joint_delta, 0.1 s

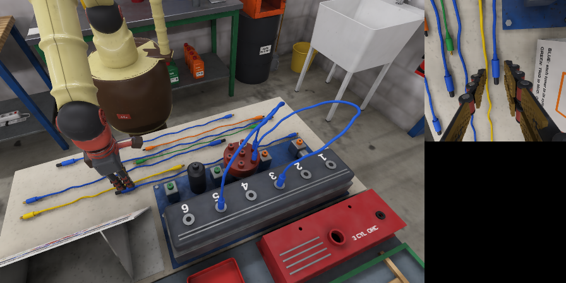R joints -16 22 39 73 -1 53 84, 605 158 82, -12 -5 -99, 92 38 -13, 30. Torso joints 255. Base. Camera 949 444 659, -65 -3 -76, -2 100 -2

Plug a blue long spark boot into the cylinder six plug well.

R499510507499500484501492 B500500500
